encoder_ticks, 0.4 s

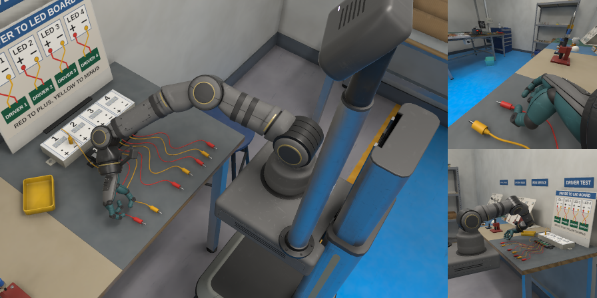R joints -4 75 42 65 9 71 -61, 364 324 27, -66 -9 -74, -13 99 0, 11, tips 14 23 90, 14 56 91, 6 37 62. Torso joints 540. Base. Camera -154 730 1117, 32 -54 -78, -81 -58 7
1997,2896,2523,2784,2149,2855,1358,11,14,23,90,14,56,91,6,37,62,540,0,0,2048

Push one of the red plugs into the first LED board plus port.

2022,2893,2519,2878,2146,2786,1327,10,14,23,90,14,56,91,6,37,62,540,0,0,2048
